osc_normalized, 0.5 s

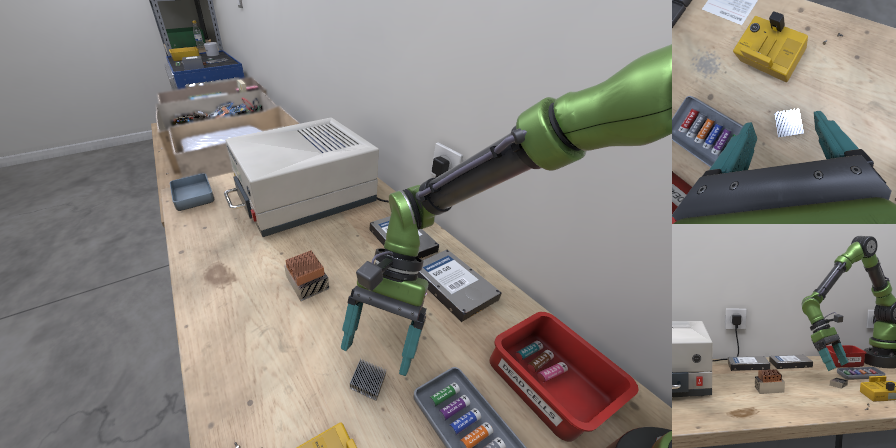R 316 227 73, -34 44 -83, 79 61 0, 81. Camera 107 385 516, 71 -34 -61, -45 -89 -3

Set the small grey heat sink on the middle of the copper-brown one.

[-0.012, 0.066, -0.253, 0.000, 0.000, 0.000, -0.46]
